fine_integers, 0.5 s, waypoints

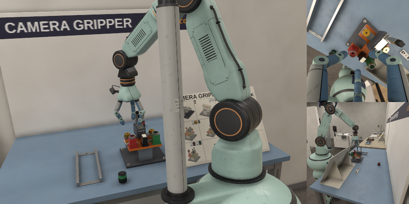R 354 238 191, 1 -3 -100, 14 -99 3, 60, tips 0 -37 146, 33 20 147, -33 19 146. Base. Camera -625 420 574, 92 -26 -30, -29 -96 -4
35414,23800,19077,31029,2184,95,5957,0,-3706,14647,3305,1970,14677,-3279,1883,14623,0,0,0

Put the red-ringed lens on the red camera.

46243,19855,22824,28323,12817,602,5991,0,-3735,14602,3264,1965,14682,-3281,1894,14616,-1,0,1
